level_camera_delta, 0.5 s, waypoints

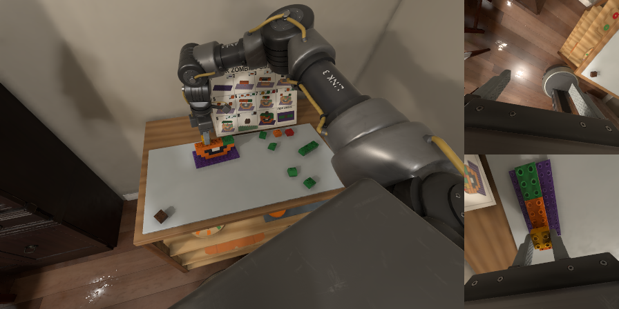R -102 491 495, 0 100 0, 32 0 -95, 31. L -573 239 105, 0 100 0, 87 0 50, 110. Base. Head -30 50. Camera 614, 0 77 64, 100 0 0

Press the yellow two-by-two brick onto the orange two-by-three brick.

R500513500500500500469 L500500500 B500500500
